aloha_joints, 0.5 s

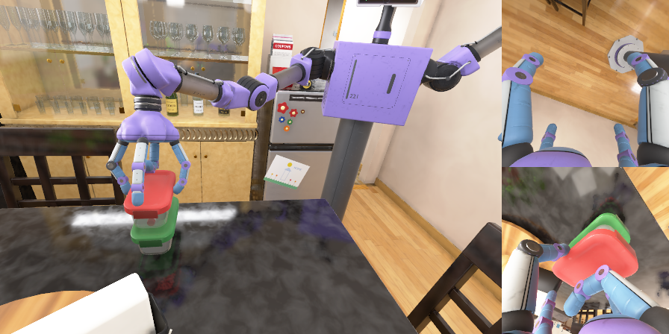R joints 67 32 38 65 -113 -97, 783 -600 150, 35 13 -93, -35 94 0, 92, tips 0 -53 179, -26 0 113, 1 59 180, -110 0 179. L joints -1 138 117 -69 83 -95, 444 406 292, 0 0 -100, 0 -100 0, 195, tips 0 110 179, 110 0 179, 0 -110 179, -110 0 179. Camera 1229 -282 494, -87 -15 -48, -21 98 7
[-0.010, 2.415, 2.041, -1.200, 1.440, -1.658, 1.00, 0.000, 0.110, 0.179, 0.110, 0.000, 0.179, 0.000, -0.110, 0.179, -0.110, 0.000, 0.179, 1.177, 0.561, 0.658, 1.137, -1.968, -1.687, 0.47, 0.000, -0.053, 0.179, -0.026, 0.000, 0.113, 0.001, 0.059, 0.180, -0.110, 0.000, 0.179]

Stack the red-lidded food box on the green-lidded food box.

[-0.011, 2.416, 2.041, -1.200, 1.440, -1.658, 1.00, 0.000, 0.110, 0.179, 0.110, 0.000, 0.179, 0.000, -0.110, 0.179, -0.110, 0.000, 0.179, 1.154, 0.565, 0.642, 1.151, -1.927, -1.704, 0.40, 0.000, -0.038, 0.175, -0.026, 0.000, 0.113, 0.001, 0.040, 0.176, -0.110, 0.000, 0.179]
